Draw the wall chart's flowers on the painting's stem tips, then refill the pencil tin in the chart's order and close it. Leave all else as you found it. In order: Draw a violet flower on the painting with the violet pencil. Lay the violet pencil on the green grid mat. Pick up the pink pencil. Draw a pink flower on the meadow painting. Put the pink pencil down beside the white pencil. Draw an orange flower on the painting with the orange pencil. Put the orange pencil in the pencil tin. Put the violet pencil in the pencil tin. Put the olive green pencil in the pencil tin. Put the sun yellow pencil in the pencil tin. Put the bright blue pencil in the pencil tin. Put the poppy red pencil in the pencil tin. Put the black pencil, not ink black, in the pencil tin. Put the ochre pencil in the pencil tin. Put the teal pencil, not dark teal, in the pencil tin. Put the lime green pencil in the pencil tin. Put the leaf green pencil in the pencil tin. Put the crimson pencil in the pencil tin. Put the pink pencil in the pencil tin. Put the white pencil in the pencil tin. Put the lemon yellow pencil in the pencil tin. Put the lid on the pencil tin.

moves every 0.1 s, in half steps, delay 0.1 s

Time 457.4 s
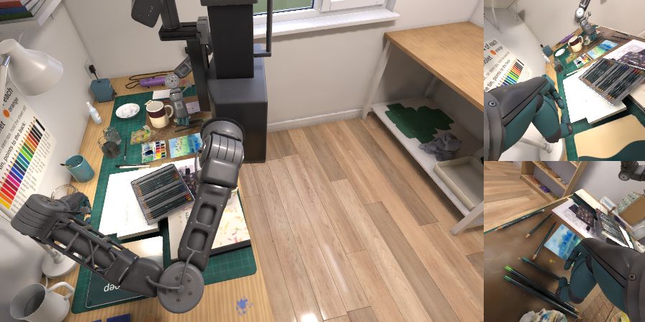C548 R419718513496599511531512406008t517529606i518561608m506543574r490540566e477628573 L378668348501600500533500406005t518468606i518438608m506457574r490460566e460653294

R498504502504500501500t500501500i499500500m500501500r500500501
Rt500502499i500498499m500500499r500500499
R500502500t500501501i500502501m500500501r500500501
Rm500500501
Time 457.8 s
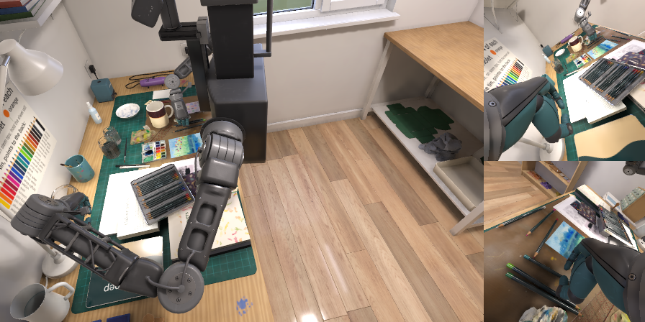C548 R418719514495599513531514406005t517531606i518560607m506543573r490540565e476629573 L378668348501600500533500406005t518468606i518438608m506457574r490460566e460653294

R500500500
R500500500
R500504498500498500500
R499508496500496500500
R499510496500496500500
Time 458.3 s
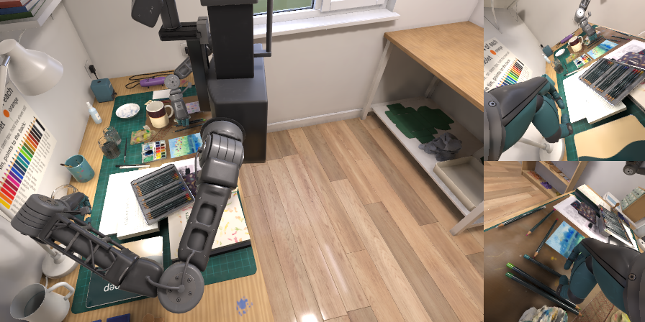C548 R418720513495599513532514406006t517532607i518562608m506544574r490540566e476630573 L378668348501600500533500406005t518468606i518438608m506457574r490460566e460653294

R499510496500496500500
R500512498
R500512498500498500500
R500510498500498500500
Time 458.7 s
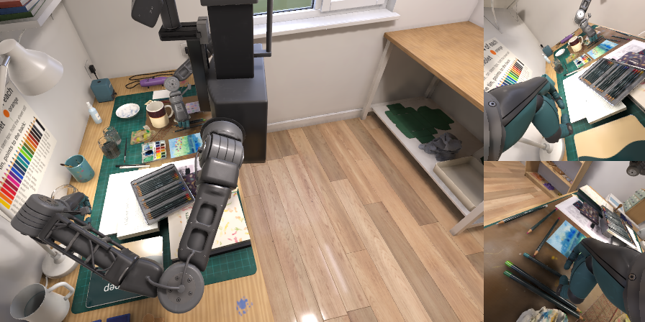C548 R418722513495599513534514407006t517532607i518562608m506544574r490540566e475632573 L378668348501600500533500406005t518468606i518438608m506457574r490460566e460653294

R502510498500498500500
R502510498
R500510500
R500510500
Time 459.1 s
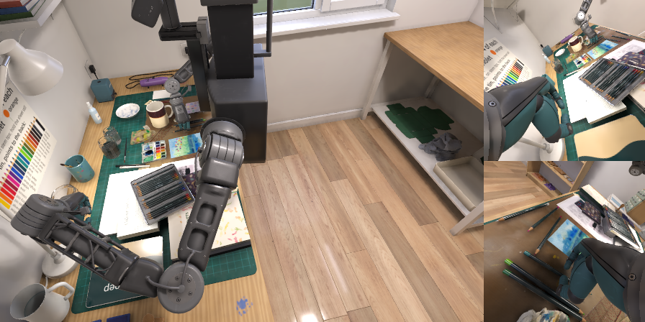C548 R418724512495599513535514407006t517532607i518562608m506544574r490540566e474634573 L378668348501600500533500406005t518468606i518438608m506457574r490460566e460653294

R500512500
R500512500
R500512500
R500510500
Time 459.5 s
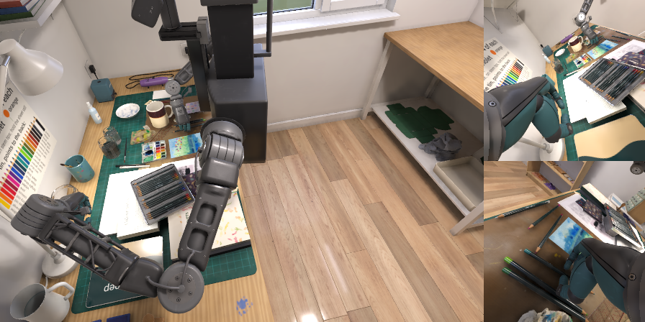C548 R418726512495599513535514407006t517532607i518562608m506544574r490540566e474635573 L378668348501600500533500406005t518468606i518438608m506457574r490460566e460653294

R500510500
R500500500
R500498502
Ri499501502
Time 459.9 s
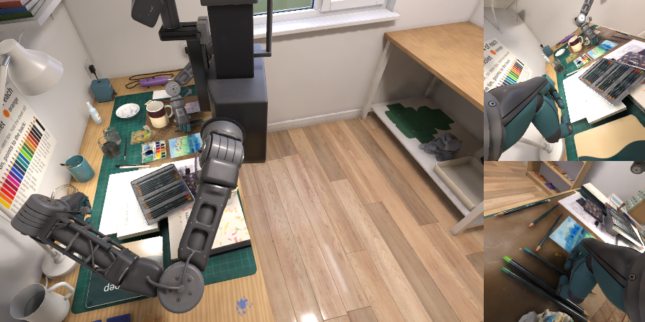C548 R418727512495599513535514407006t517532607i518562607m506544574r490540566e474635573 L378668348501600500533500406005t518468606i518438608m506457574r490460566e460653294

hold
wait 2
R500502500t500505500i500495500
R500504500i501495500
Ri501495500
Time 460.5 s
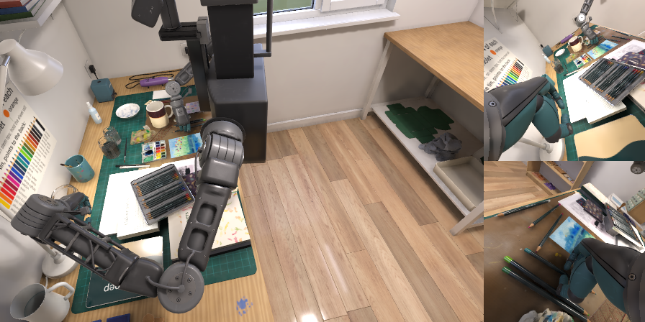C548 R418727512495599513535514407000t517536607i519557608m506544574r490540566e474635573 L378668348501600500533500406005t518468606i518438608m506457574r490460566e460653294

Ri500495500
Ri500495500
Rt500497499i499500500
Rt500501498i500499499m500500499r500500499
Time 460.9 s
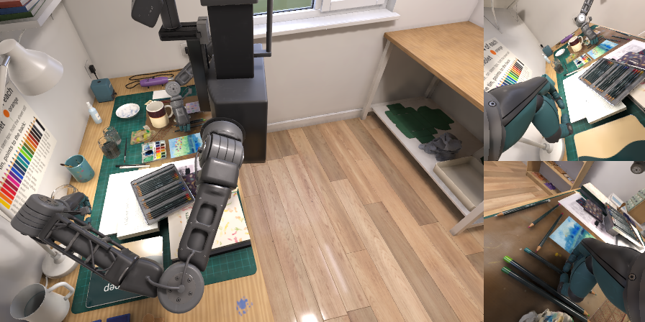C548 R418727512495599513535514407000t517535606i519555608m506543574r490540566e474635573 L378668348501600500533500406005t518468606i518438608m506457574r490460566e460653294

Rt501504497i501497498m500500497r500500497
R500498500i501495498
R500484500t501505498m500500497r500500497
R499466496t501506497i501494497m500500497r500500497
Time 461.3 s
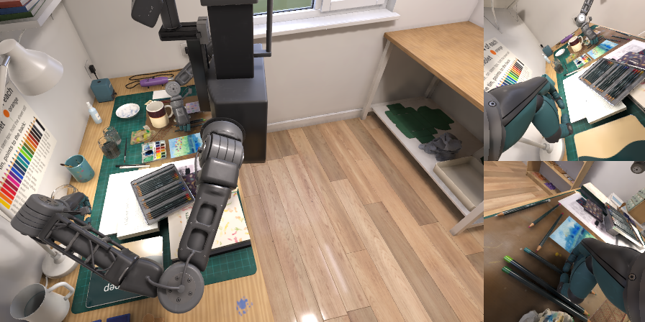C548 R418725512495599513535514407000t518535606i519554608m506544570r490540563e474635573 L378668348501600500533500406005t518468606i518438608m506457574r490460566e460653294

R498452472500498500500m500500497r500500497
R495446444498496498500i501494497m500500497r500500497
R493454416498494498500m500500497r500501497
R491468400496494499500
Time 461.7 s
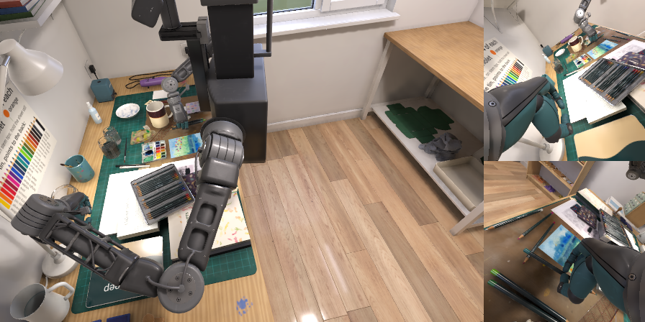C548 R418716502495599512537513408000t518535606i519554608m506544567r490540559e472637572 L378668348501600500533500406005t518468606i518438608m506457574r490460566e460653294

R491478390496494499500m500500497r500501498
R493482388496494499500
R493484388496494499500
R491486390496496499500m500501498r500501499
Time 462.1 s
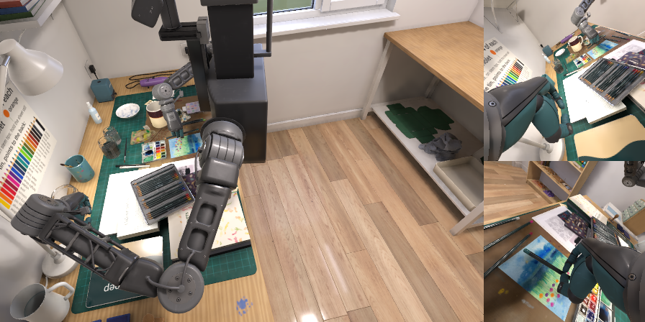C548 R416712479496599509541510409000t518535606i519554608m506544564r490541557e460654565 L378668348501600500533500406005t518468606i518438608m506457574r490460566e459653294

R491488390496496499500e428566440
R491490388494494499500
R493490388496494499500
R493488390496494499500
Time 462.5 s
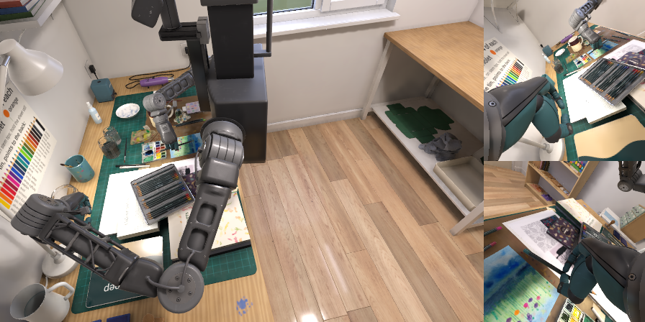C548 R414709452497600506545507411000t518535606i519554608m506545562r490542556e444668551 L378668348501600500533500406005t518468606i518438608m506457574r490460566e459653294

R493488390496494499500
R491490390496494499500
R491490390496494499500
R491490390496494499500
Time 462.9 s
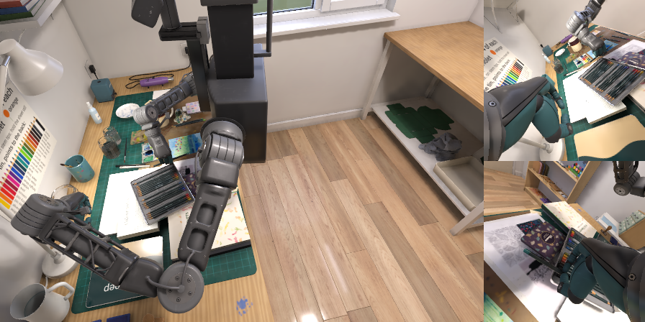C548 R412707432498600504549504413000t518535606i519554608m506545562r490542556e431676531 L378668348501600500533500406005t518468606i518438608m506457574r490460566e459653294

R491490390494494499500
R493492392494494499500
R493494404
R494498420498496500500
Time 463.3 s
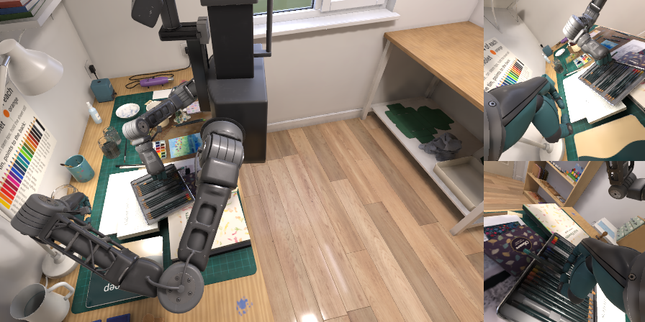C548 R410705410498600501552501415000t518535606i519554608m506545562r490542556e422678511 L378668348501600500533500406005t518468606i518438608m506457574r490460566e459653294

R496504446
R499508470498498500500
R500506488
R500504498
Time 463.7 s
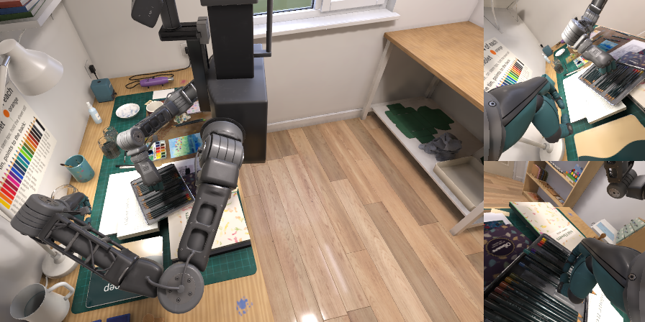C548 R410706401499600500554501416000t518535606i519554608m506545562r490542556e420678503 L378668348501600500533500406005t518468606i518438608m506457574r490460566e459653294

hold
hold
hold
R500504500
R498508500
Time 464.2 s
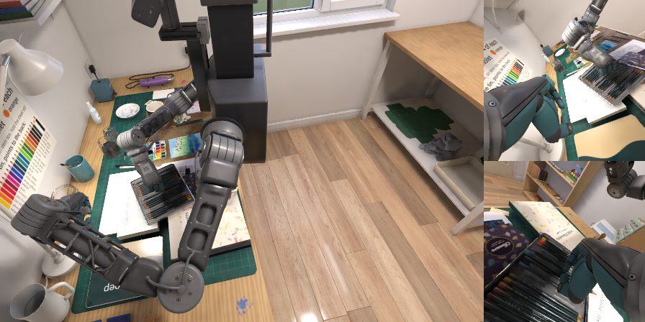C548 R410706401498600500554501416000t518535606i519554608m506545562r490542556e421678504 L378668348501600500533500406005t518468606i518438608m506457574r490460566e460653294

R498510500
R500512500
R500512500
R500512500498502500500
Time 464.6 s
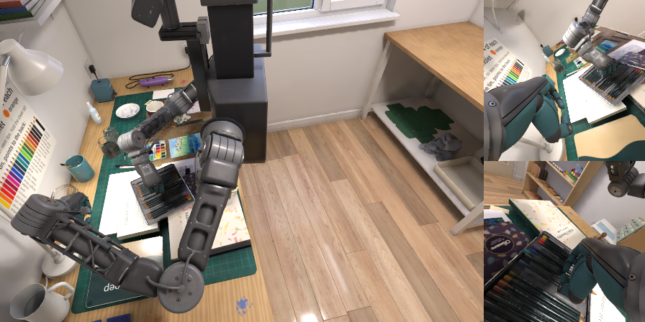C548 R410709401498600500554501416000t518535606i519554608m506545562r490542556e421679504 L378668348501600500533500406005t518468606i518438608m506457574r490460566e460653294

R500510500
R500510500
R498510500
R498512500
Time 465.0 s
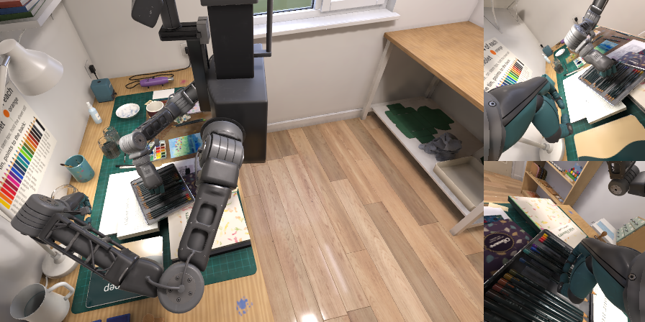C548 R409711401498600499553500415000t518535606i519554608m506545562r490542556e422680504 L378668348501600500533500406005t518468606i518438608m506457574r490460566e460653294

R500510500
R502508500
R500506500
R500506500
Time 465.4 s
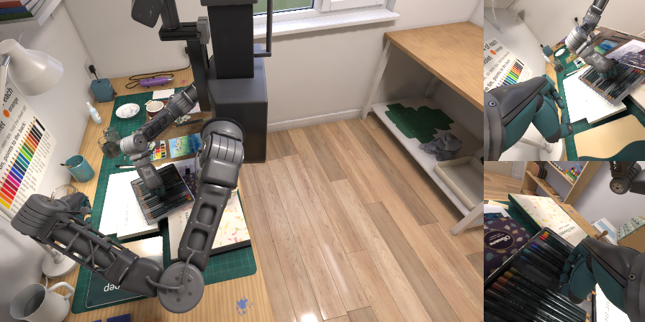C548 R409713401498600499553500415000t518535606i519554608m506545562r490542556e423680504 L378668348501600500533500406005t518468606i518438608m506457574r490460566e460653294

R500508500
R500508500
R500508500
R500506500
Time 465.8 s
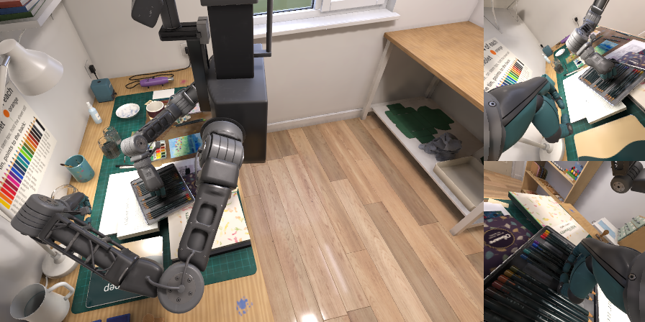C548 R410715401498600499553500415000t518535606i519554608m506545562r490542556e423681504 L378668348501600500533500406005t518468606i518438608m506457574r490460566e460653294

R500506500
R500508500
R500500500
hold
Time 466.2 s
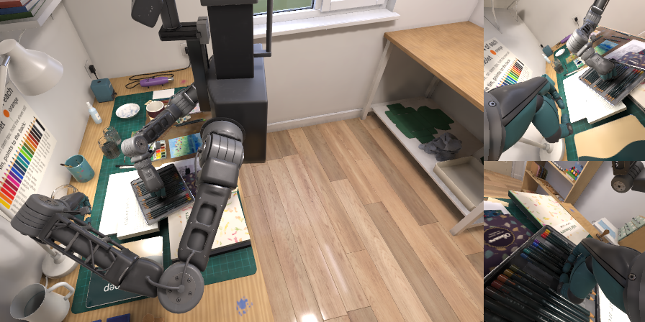C548 R410715401498600499553500415000t518535606i519554607m506545562r490542556e423681504 L378668348501600500533500406005t518468606i518438608m506457574r490460566e460653294

hold
hold
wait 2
R500498502
hold
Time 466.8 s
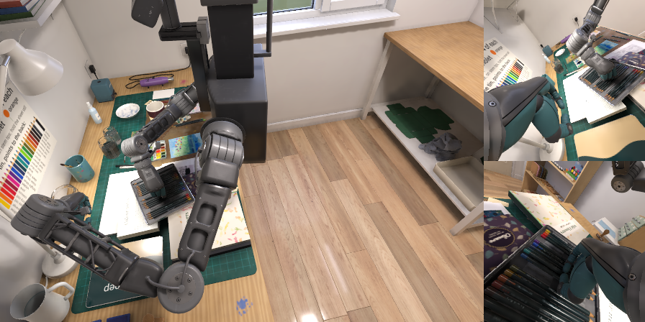C548 R410715401498600499553500415000t518535606i519554608m506545562r490542556e423681504 L378668348501600500533500406005t518468606i518438608m506457574r490460566e460653294

R498498500
hold
hold
hold
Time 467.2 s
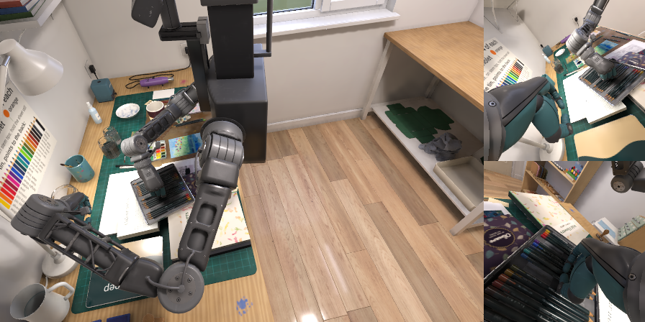C548 R409714401498600499553500415000t518535606i519554608m506545562r490542556e423681504 L378668348501600500533500406005t518468606i518438608m506457574r490460566e460653294

Rt500503499i500497498
Rt499500500i500499500
Rt500498500i500502500
Rt500495500i500505500
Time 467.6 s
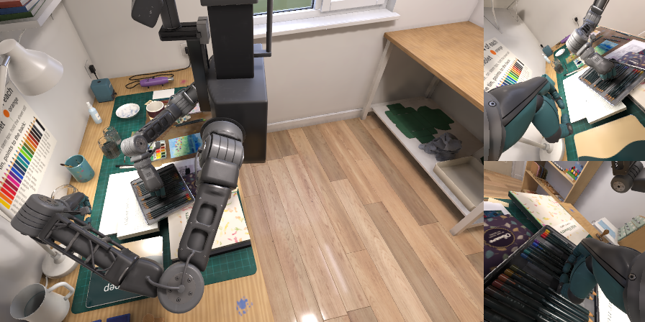C548 R409714401498600499553500415000t517534606i519554608m506545562r490542556e423681504 L378668348501600500533500406005t518468606i518438608m506457574r490460566e460653294

Ri499508500m500500502r500499501
Rt500499500m500499506r500499505
Rm500498507r500498506
Rm500499507r500499506
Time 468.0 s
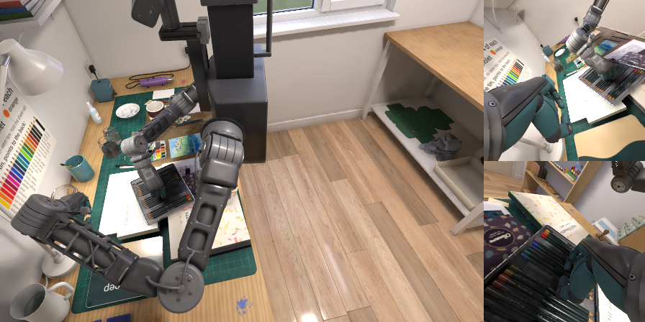C548 R409714401498600499553500415006t517531606i518562608m506543568r490541561e423681504 L378668348501600500533500406005t518468606i518438608m506457574r490460566e460653294

Rt500501500m500500506r500499505
Rr500500503
hold
hold
R501486506t499489501i498512500
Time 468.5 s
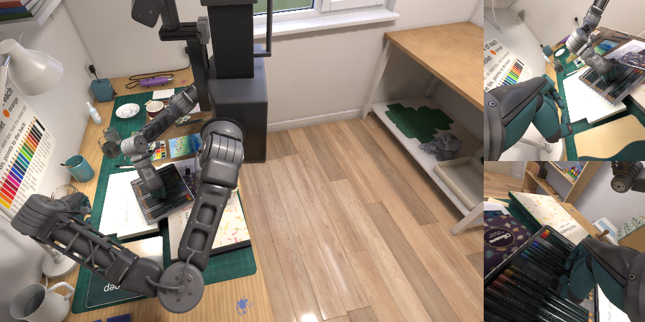C548 R409714401498600499553500415006t518532606i518562608m506543574r490540566e423681504 L378668348501600500533500406005t518468606i518438608m506457574r490460566e460653294

R502474516t497482507i497522509m500500501
R505474546500502498500t497481513i498521514
R510482575498504498500t497485511i499512510
R511490597498506498500t498492507i500506505
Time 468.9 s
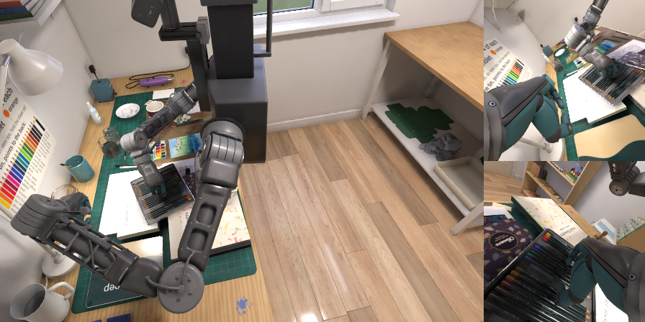C548 R410710408499600498552499415036t515513617i515585620m506543574r490540566e425680513 L378667348501600500533500406005t518468606i518438608m506457574r490460566e460653294

R512496605497508496500t500495502
R513498607497508496500t501498501
R513500607497506496500
R513502609500506498500t501499500
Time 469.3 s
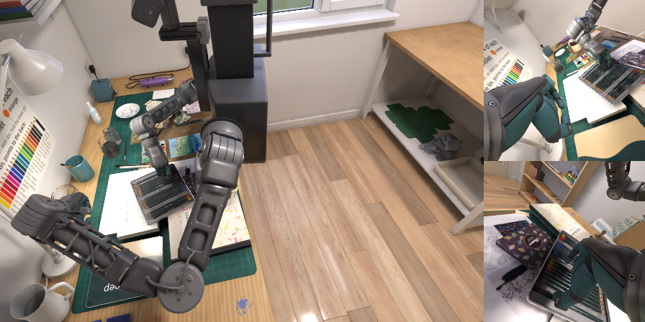C548 R413709430500600496547496412044t514506621i515589622m506543574r490540566e436678535 L378668348501600500533500406005t518468606i518438608m506457574r490460566e460653294

R511502610500506498500
R511502608498508498500
R511504608497508496500
R513504609497506496500t499500501
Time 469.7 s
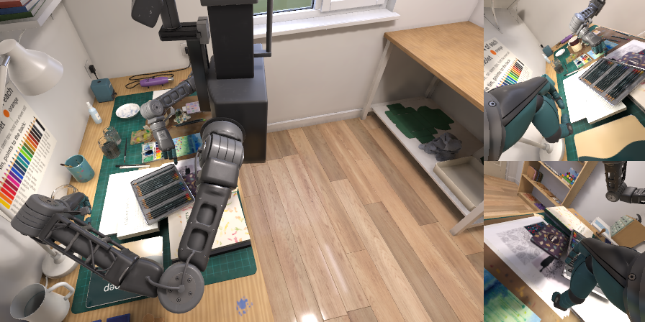C548 R416710456501600494542494409045t515506621i515589622m506543574r490540566e450669554 L378668348501600500533500406005t518468606i518438608m506457574r490460566e460653294

R513504609498506498500
R513504609498506498500t499500500
R511504608498508498500
R511502608498508498500
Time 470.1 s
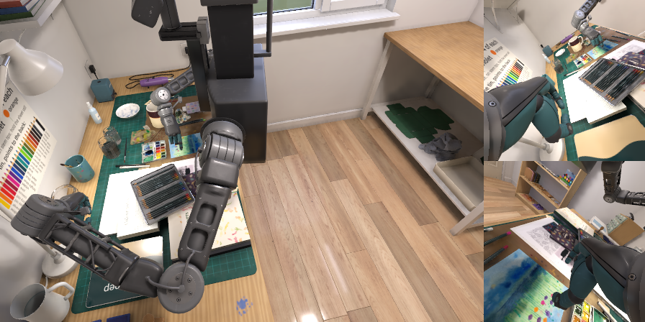C548 R419710478502600491537491408045t514506621i515589622m506543574r490540566e466652568 L378668348501600500533500406005t518468606i518438608m506457574r490460566e460653294

R511504610500508498500
R511504610500506498500t501500500
R510506606498506498500
R511506595498506498500
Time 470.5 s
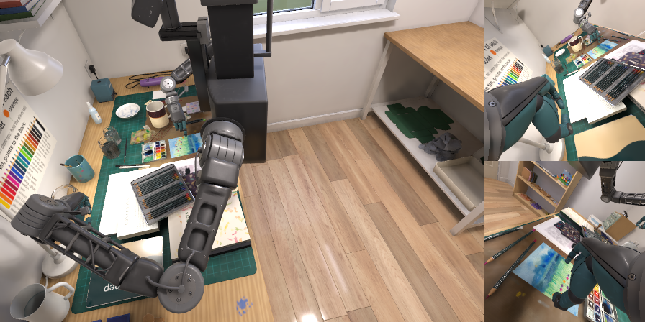C548 R421711498503599490533490406045t514506621i515589623m506543574r490540566e476630573 L378668348501600500533500406005t518468606i518438608m506457574r490460566e460653294

R508508580498506498500
R506510552
R505514530
R502510512
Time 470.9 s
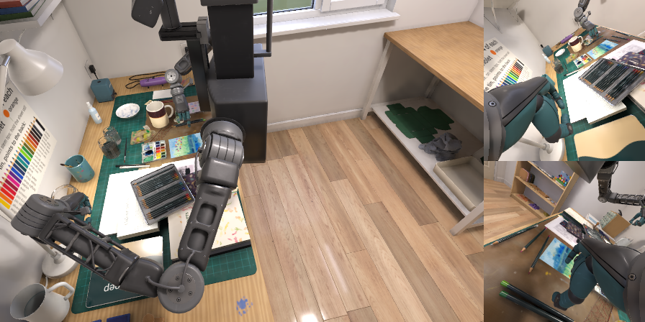C548 R423713513504599488530488405045t515506621i515589623m506543574r490540566e478622573 L378668348501600500533500406005t518468606i518438608m506457574r490460566e460653294

hold
hold
hold
hold
hold
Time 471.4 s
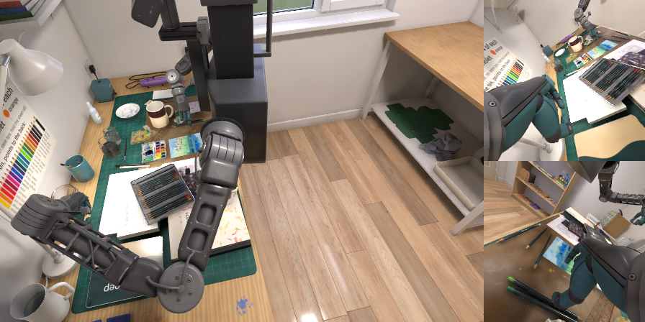C548 R423714514504599488530488405045t515506621i515589623m506543574r490540566e478622573 L378668348501600500533500406005t518468606i518438608m506457574r490460566e460653294

R500500498
hold
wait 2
R502512500500502500500
R504524499
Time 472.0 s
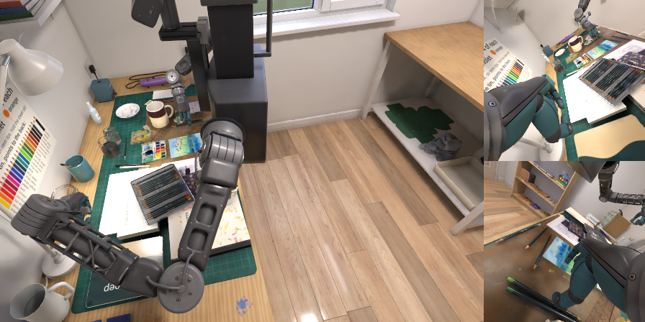C548 R423715513504599488530488405045t515506621i515589623m506543574r490540566e478623573 L378668348501600500533500406005t518468606i518438608m506457574r490460566e460653294

R504528501
R502524502
R502518502
R502514500
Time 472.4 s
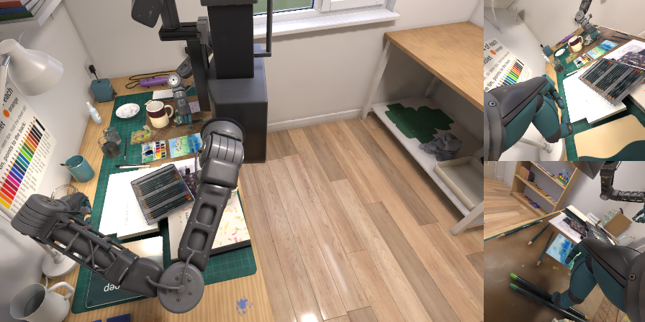C548 R423720514504599488529488405045t515506621i515589623m506543574r490540566e477626574 L378668348501600500533500406005t518468606i518438608m506457574r490460566e460653294

R502510498
R501508494
R501508492t502499500
R502508490
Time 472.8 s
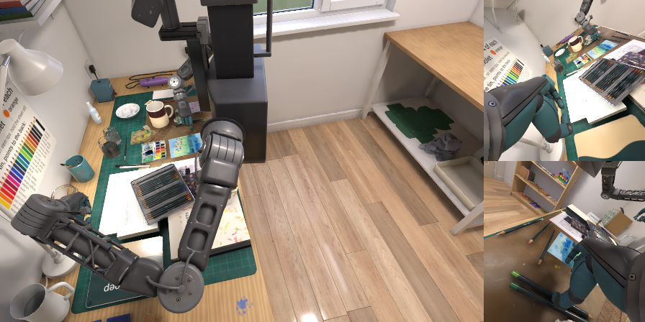C548 R423721513504599489529488405045t515506621i515589623m506543574r490540566e477627573 L378668348501600500533500406005t518468606i518438608m506457574r490460566e460653294

R506506485500502500500
R506502485t499500500
R503496491t497501500
R500492500
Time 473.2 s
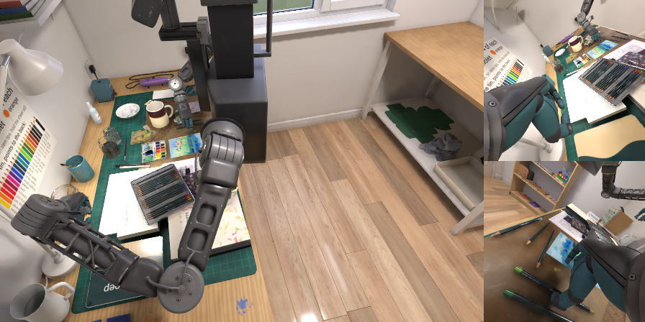C548 R424722510504599489528488405045t514505621i515589623m506543574r490540566e477628573 L378668348501600500533500406005t518468606i518438608m506457574r490460566e460653294

R497484505
R497478505
R499482504
hold
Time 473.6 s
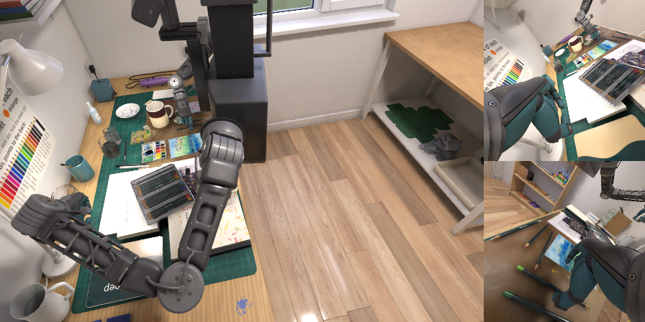C548 R424718511503599489528488405045t513506621i515589623m506543574r490540566e477625574 L378668348501600500533500406005t518468606i518438608m506457574r490460566e460653294

hold
hold
hold
hold
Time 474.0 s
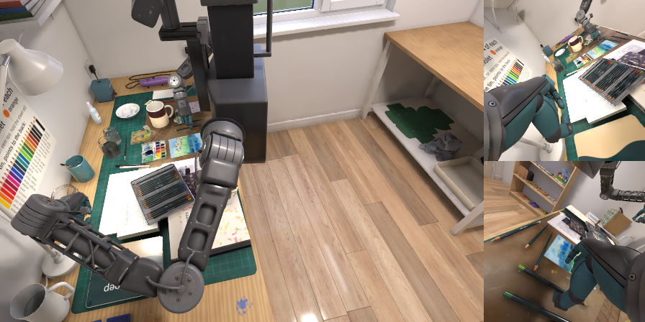C548 R424718511504599489528488405045t513506621i515589623m506543574r490540566e477625574 L378668348501600500533500406005t518468606i518438608m506457574r490460566e460653294

R500492500t501502498i500495493
R498486500502500502500t502510490i501488485
R497482505507500503500t502512486i501489487
R495484509510500502500t501510489i501491493
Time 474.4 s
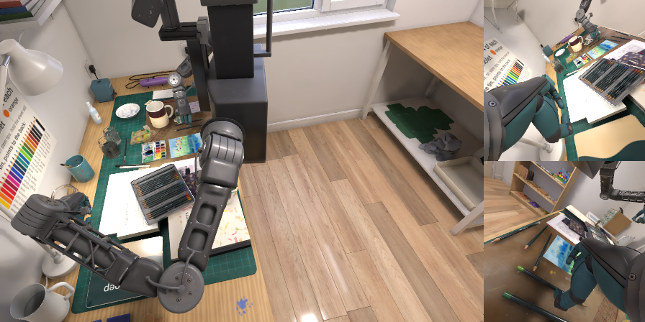C548 R424716511502600491528490405030t515515612i516577609m506543574r490540566e478623574 L378668348501600500533500406005t518468606i518438608m506457574r490460566e460653294

R493486509515498504500t501508494i501491498
R492488511517498505500t502511498i502488500
R494492511517500505500t502510499i501493500
R494496511515500504500i500495500
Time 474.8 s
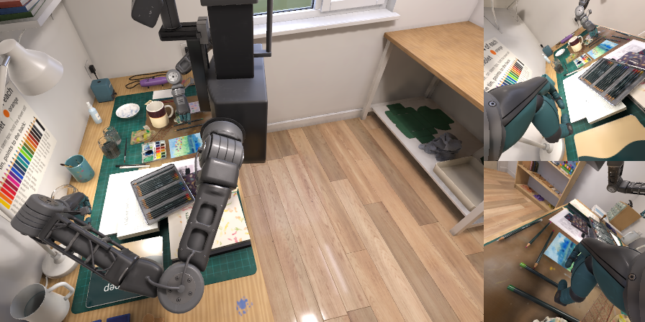C548 R422714514499600502529502404012t517527606i518565608m506543574r490540566e478620573 L378668348501600500533500406005t518468606i518438608m506457574r490460566e460653294

R494500511515500504500t500503500i500497500
R493506509515500504500t499495500i500498499
R495518507513500504500t500498499i501495498m500500498r500500498
R499526504t500502500i500499500m500501500r500500501
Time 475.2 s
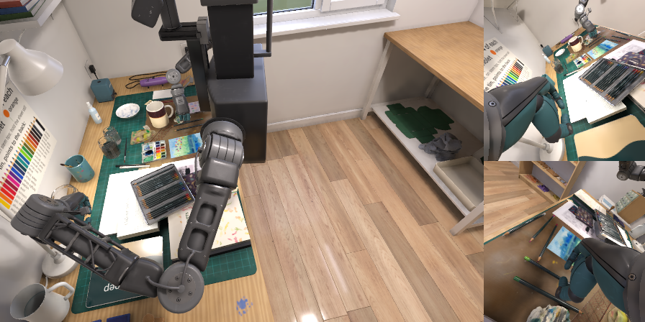C548 R421715517496599512529513405010t517527606i518562607m506543574r490540565e478621573 L378668348501600500533500406005t518468606i518438608m506457574r490460566e460653294

R500524502r500500501
R500518502m500500501
Rt500501499i500498499
Rt500501500i500501500
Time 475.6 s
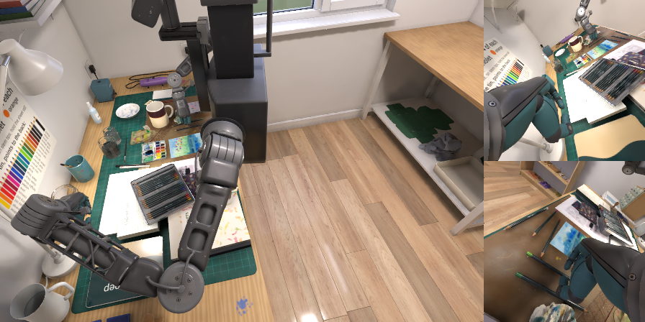C548 R421719517496599513529514405006t517531606i518561608m506543574r490540566e477623574 L378668348501600500533500406005t518468606i518438608m506457574r490460566e460653294

Ri500501500
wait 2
R500504498500502500500
R499508496498506498500
R499512496496508499500
